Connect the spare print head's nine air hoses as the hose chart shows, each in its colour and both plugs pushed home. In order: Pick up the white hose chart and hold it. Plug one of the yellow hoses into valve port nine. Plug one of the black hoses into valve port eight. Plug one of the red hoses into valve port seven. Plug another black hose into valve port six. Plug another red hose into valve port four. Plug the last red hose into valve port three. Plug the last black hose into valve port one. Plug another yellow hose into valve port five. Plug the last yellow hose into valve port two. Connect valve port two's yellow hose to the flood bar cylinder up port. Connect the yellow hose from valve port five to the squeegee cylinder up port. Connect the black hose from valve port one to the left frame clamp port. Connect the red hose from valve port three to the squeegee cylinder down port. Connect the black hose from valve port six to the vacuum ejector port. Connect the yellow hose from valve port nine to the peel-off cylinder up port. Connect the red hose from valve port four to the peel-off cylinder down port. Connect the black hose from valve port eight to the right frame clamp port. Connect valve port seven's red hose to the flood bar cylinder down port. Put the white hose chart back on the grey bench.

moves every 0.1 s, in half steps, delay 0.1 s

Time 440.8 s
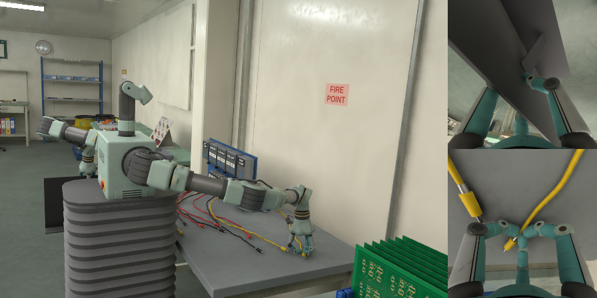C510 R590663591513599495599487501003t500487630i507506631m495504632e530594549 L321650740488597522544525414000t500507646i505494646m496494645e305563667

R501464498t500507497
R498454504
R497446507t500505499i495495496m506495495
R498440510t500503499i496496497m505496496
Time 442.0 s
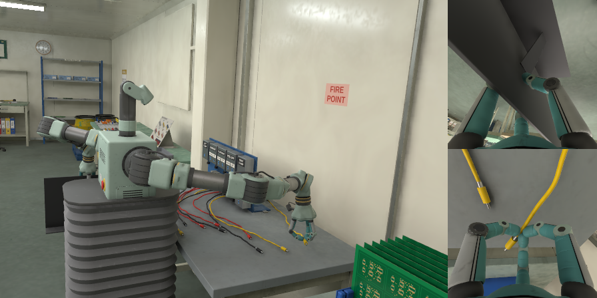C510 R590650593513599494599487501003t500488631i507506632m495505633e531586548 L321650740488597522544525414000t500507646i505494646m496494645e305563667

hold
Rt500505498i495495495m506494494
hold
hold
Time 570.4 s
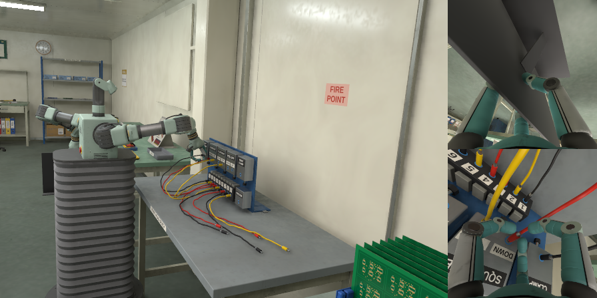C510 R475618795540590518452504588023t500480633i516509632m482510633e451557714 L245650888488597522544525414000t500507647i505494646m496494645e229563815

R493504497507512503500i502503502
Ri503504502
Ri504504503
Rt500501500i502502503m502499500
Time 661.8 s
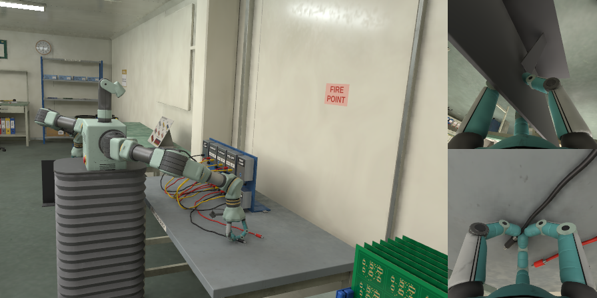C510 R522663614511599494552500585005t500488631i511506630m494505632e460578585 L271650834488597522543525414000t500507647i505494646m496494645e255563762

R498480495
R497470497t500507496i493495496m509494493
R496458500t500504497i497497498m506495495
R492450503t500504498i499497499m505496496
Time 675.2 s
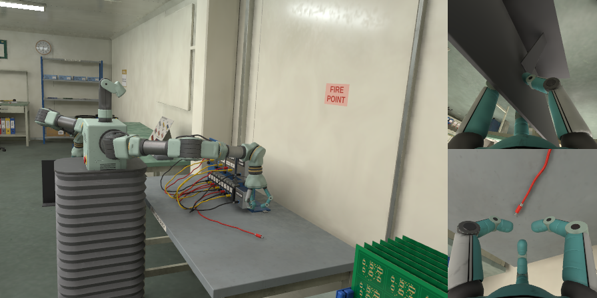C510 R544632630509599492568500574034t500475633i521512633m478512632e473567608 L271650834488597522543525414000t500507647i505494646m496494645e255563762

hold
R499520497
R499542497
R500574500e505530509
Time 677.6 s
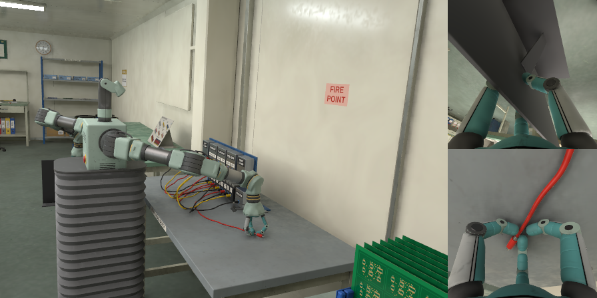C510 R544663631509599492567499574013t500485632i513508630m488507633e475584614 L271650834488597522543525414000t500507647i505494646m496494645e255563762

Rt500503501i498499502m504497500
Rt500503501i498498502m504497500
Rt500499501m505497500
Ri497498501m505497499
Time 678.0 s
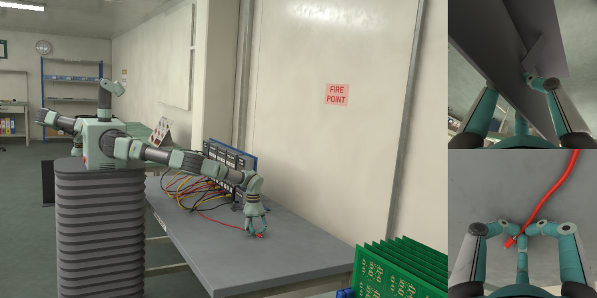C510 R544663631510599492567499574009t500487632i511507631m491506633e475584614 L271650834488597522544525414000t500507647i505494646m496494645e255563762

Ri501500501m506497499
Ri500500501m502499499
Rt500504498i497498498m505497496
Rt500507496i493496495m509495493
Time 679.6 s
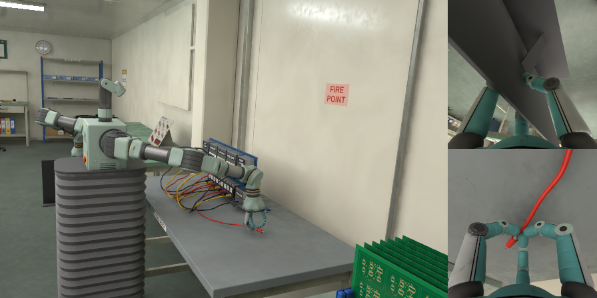C510 R543656632510599492567500574004t500487632i508506631m495505633e474580611 L271650834488597522543525414000t500507647i505494646m496494645e255563762

R492458503
hold
hold
hold
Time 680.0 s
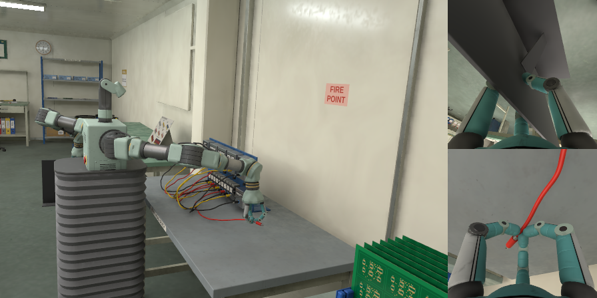C510 R542649633510599492567500574004t500487632i508506631m495505633e474575609 L271650834488597522543525414000t500507647i505494646m496494645e255563762

R499498497
hold
R488494503500498500500
R465484510500490500500
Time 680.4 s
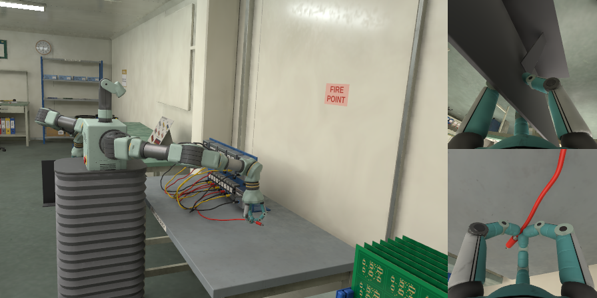C510 R542649633509599492567500574004t500487632i508506631m495505633e474575609 L271650834488597522543525414000t500507647i505494646m496494645e255563762

R436474519500482500500
R410464527500474500500
R392456534502470501500
R383454538501468503500t500505497i497497497m505495495
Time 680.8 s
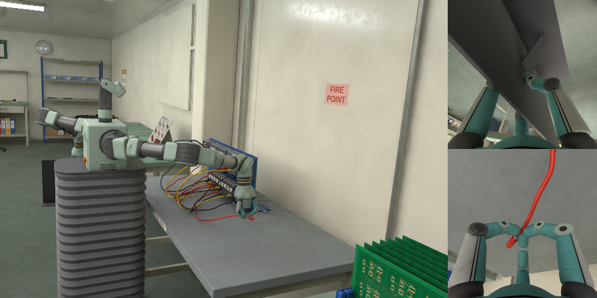C510 R531645637511599492559500581004t500487632i508506631m495505633e470571602 L271650834488597522543525414000t500507647i505494646m496494645e255563762

R378452540499466502500t500506497i496496497m506494495
R378452540499466502500i495496496m507494493
R378452540500464500500t500507496i494495495m508493493
R378452540501464503500t500508495i493495494m509493491
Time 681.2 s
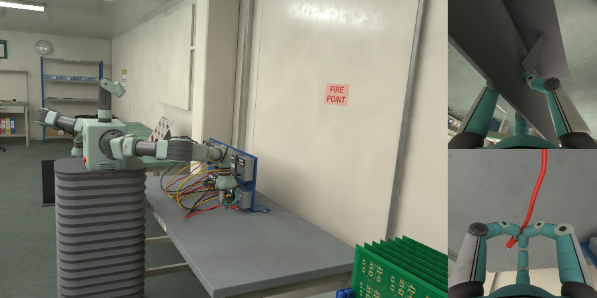C510 R508636645513599495539500592003t500488632i508506631m495505632e463566590 L271650834488597522543525414000t500507647i505494646m496494645e255563762

R380452546501464503500i492494494m510492491
R382452551499466502500
R386452560499466502500
R392454567500464500500e514452535
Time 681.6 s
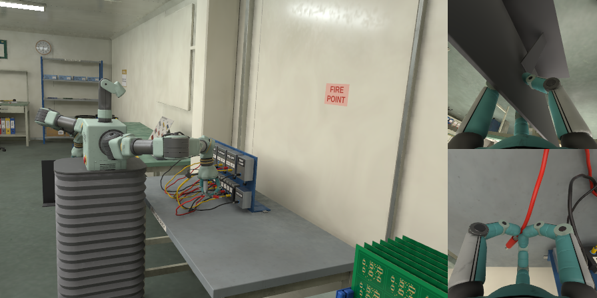C510 R490629653513599497522500598003t500488632i507505631m495505632e461563588 L271650834488597522543525414000t500507647i505494646m496494645e255563762

R398454576500464500500e525448556
R404456583499464502500t500507496i494495495m508493493
R411456591499464502500t500505498i497497498m505495496
R420458597501464503500t500506497i496497497m506494495
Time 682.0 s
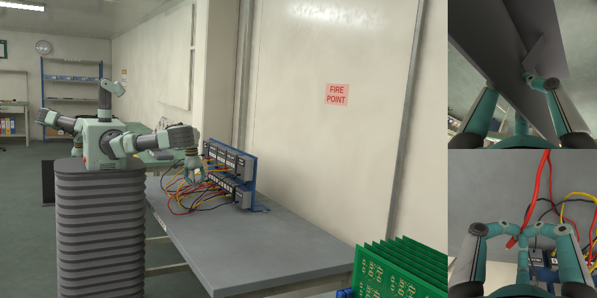C510 R472621667514599499500501600003t500488632i507505631m495505632e465554596 L271650834488597522543525414000t500507647i505494646m496494645e255563762

R426460602502466501500t500505497i497497497m505495495
R432462608502466501500i497497498m505495496
R437464612502468501500
R444464617502468501500
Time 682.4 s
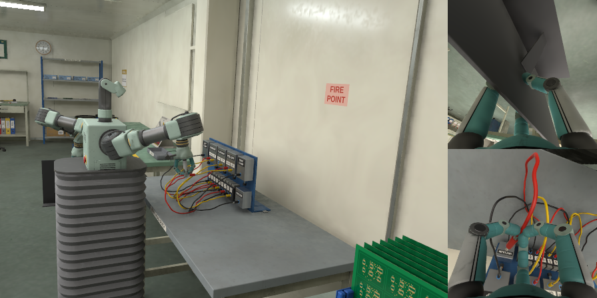C510 R460614686514599502480501598003t500488633i507506631m495505633e470545615 L271650834488597522543525414000t500507647i505494646m496494645e255563762

R451466620500470500500t500505498
R463468624500472500500
R476472628502476501500
R491478628502478501500t500505497
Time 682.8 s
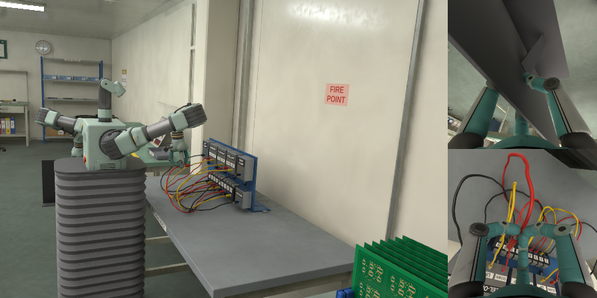C510 R452609707513599504463501593003t500488633i507506632m495505633e472537638 L271650834488597522543525414000t500507647i505494646m496494645e255563762

R508482630503484499500m506495495e495512616
R527488627503488499500t500506496i496496496m507494494
R541494625503492499500t500507495i495496495m508493493
R555500620t500508495i494495495m509493493
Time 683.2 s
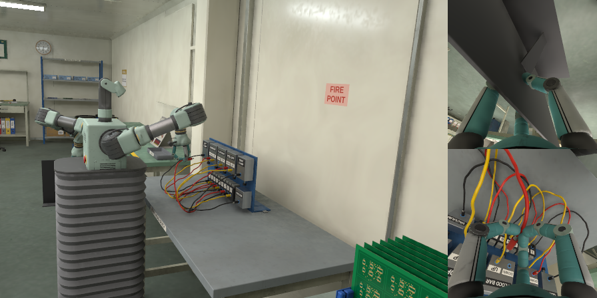C510 R454606730513599506454501589002t500488633i507505632m495505633e471538659 L271650834488597522543525414000t500507647i505494646m496494645e255562762

R562504615t500509495i493495494m510492492
R567506608t500509494i492494493m511492491
R565512594t500510494
R562518575
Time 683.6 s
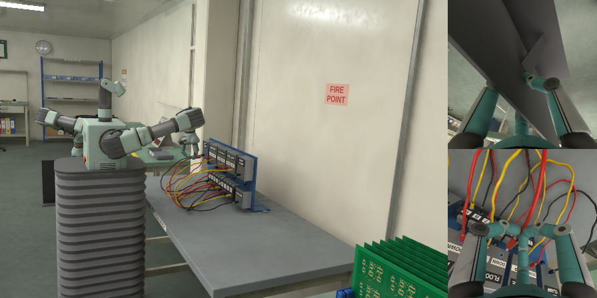C510 R464607751512599506453501588002t500488633i507505631m495505633e468544675 L271650834488597522543525414000t500507647i505494646m496494645e255562761

R561526555
R559534539
R555536528
R551536519
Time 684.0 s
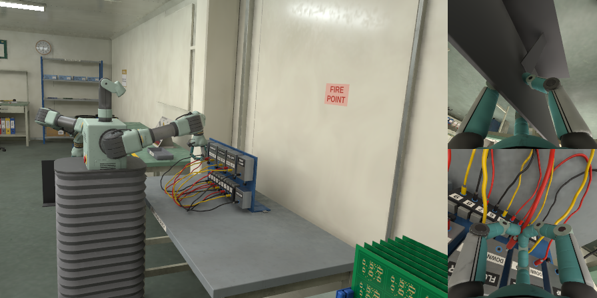C510 R475612761512599506453500588002t500488633i507506631m495505633e466552686 L271650834488597522543525414000t500507647i505494646m496494645e255562761

R538528513t500507495i495495495m508493493
R522516506t500505497i497497498m505495496
R509504500
hold
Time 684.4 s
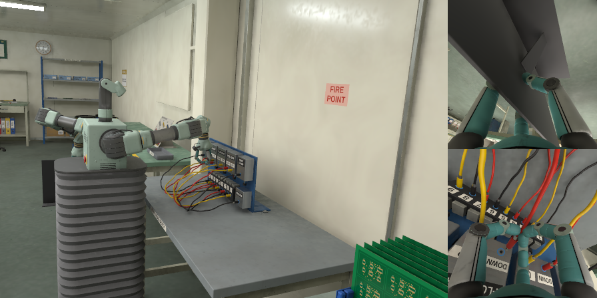C510 R481617764513599506453500588002t500488633i507506632m495505633e465558689 L271650834488597522543525414000t500507647i505494646m496494645e255562761

hold
hold
hold
hold
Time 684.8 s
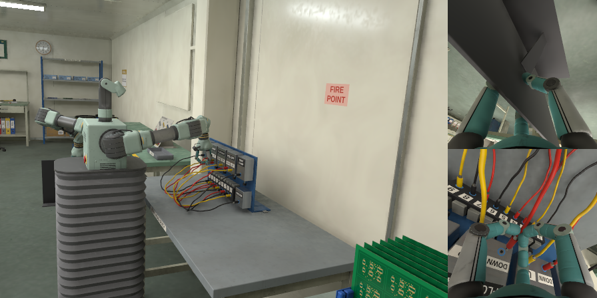C510 R481617764513599507453500588002t500488634i507506632m495505633e465558689 L271650834488597522543525414000t500507647i505494646m496494645e255562761

R497496497
hold
hold
hold
R500496496
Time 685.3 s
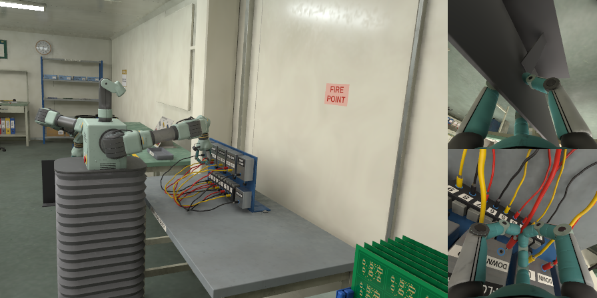C510 R481617764513599507453500588002t500488634i507506632m495505633e465558689 L271650834488597522543525414000t500507647i505494646m496494645e255562761

hold
R502496496
R505494498498504504500
R511494501497508507500
R515492500496510509500
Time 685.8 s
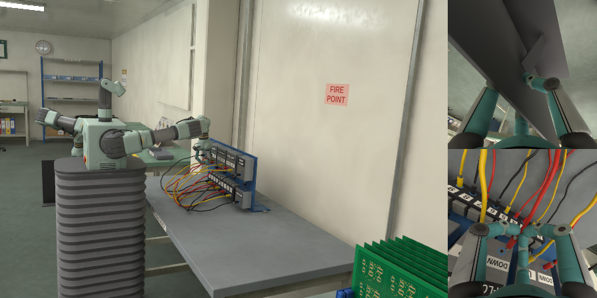C510 R481617764513599506453500588002t500488634i507506632m495505633e465558690 L271650834488597522543525414000t500507647i505494646m496494645e255562761

R517492501498510510500
R514494502
R513498501498504504500
R511500501
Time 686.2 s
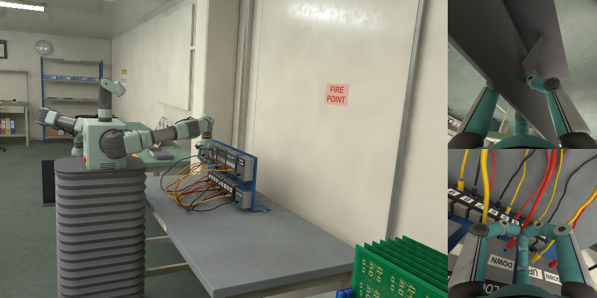C510 R484616765507600504458500591002t500488634i507506632m495505633e463559694 L271650834488597522543525414000t500507647i505494646m496494645e255562761

R508500502
R508500502
R508500502
R508500502
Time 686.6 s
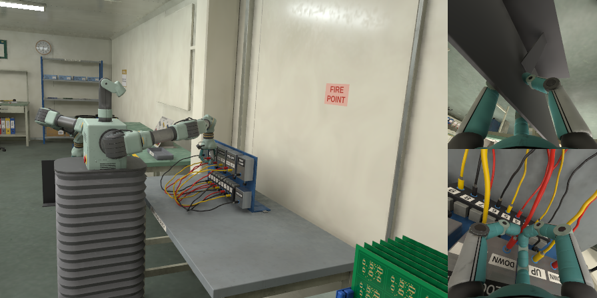C510 R486617766507600503459500591002t500488634i507506632m495505633e461560697 L271650834488597522543525414000t500507647i505494646m496494645e255562761

R509498500
R510496498t500506496i496496497m506495495
R512496499t500507496i495496496m507494494
Rt500508495i494495495m508493493
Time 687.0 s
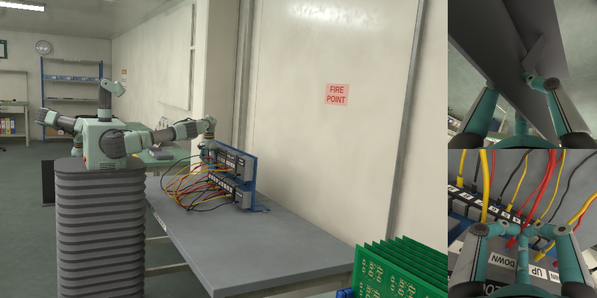C510 R487617767507600503459500591002t500488634i507506632m496505633e460561698 L271650834488597522544525414000t500507647i505494646m496494645e255562761

Ri493494494m509493492
R504498495t500509494i492494493m510492491
Rt500510493i491493492m511492490
hold
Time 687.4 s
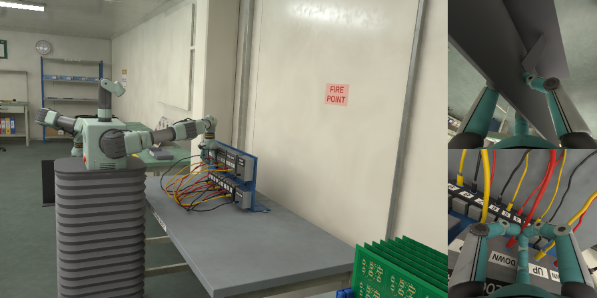C510 R487617767507600503459500591002t500488633i507506632m496504633e459561699 L271650834488597522543525414000t500507647i505494646m496494645e255562761

hold
R504496495507500485500t500514490i486490487m516489484
R507498494512500475500t500519485i480487480m522485476
R506498492517500464500i480487479m522485475
R508498493518500462500
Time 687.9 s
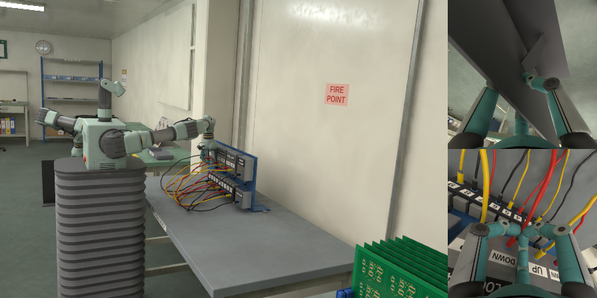C510 R487617767513599505459500591001t500488633i507505632m496504633e462560695 L271650834488597522543525414000t500507647i505494646m496494645e255562761

R507498494519500463500t500519485
R507498494519500465500
R511498496514500474500
R514496498
